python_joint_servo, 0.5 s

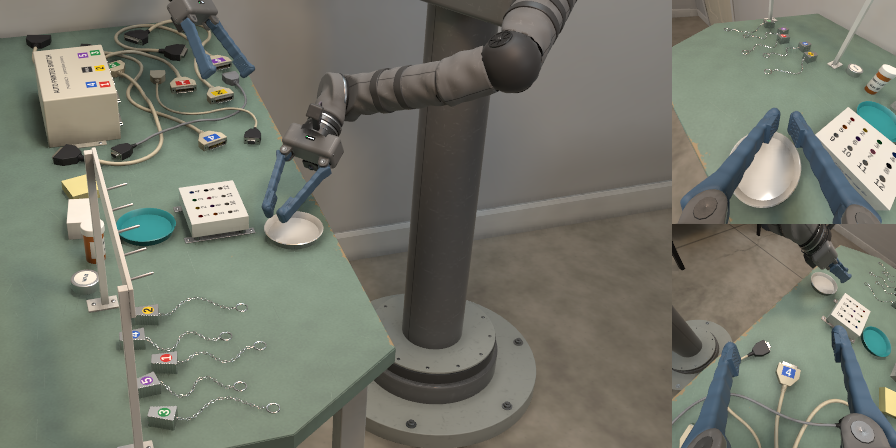R joints 26 72 -34 113 134 -68 110, 453 -241 147, 15 77 -62, 92 13 38, 124. L joints 77 18 -112 96 41 -98 -36, 666 66 65, 87 15 -47, 18 -98 3, 12. Camera 1866 1102 1128, -66 -50 -57, -62 79 3
right.servo_j([0.457, 1.261, -0.600, 1.976, 2.337, -1.183, 1.919])
right.gripper.move(0.124)
left.servo_j([1.345, 0.310, -1.952, 1.667, 0.713, -1.710, -0.620])
left.gripper.move(0.012)

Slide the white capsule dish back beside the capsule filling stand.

right.servo_j([0.459, 1.261, -0.601, 1.976, 2.336, -1.185, 1.920])
left.servo_j([1.314, 0.301, -1.939, 1.615, 0.787, -1.726, -0.628])
